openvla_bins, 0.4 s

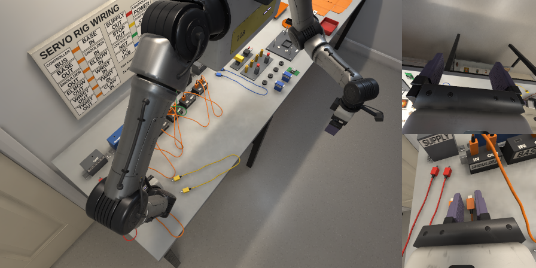R -241 184 1001, -65 -28 71, 68 -63 37, 25. L 505 -47 978, 0 51 86, -61 68 -40, 94. Base. Camera 1760, 0 -51 -86

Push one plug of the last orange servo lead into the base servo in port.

128 129 130 128 128 128 0 128 128 128 128 128 128 255 128 128 128
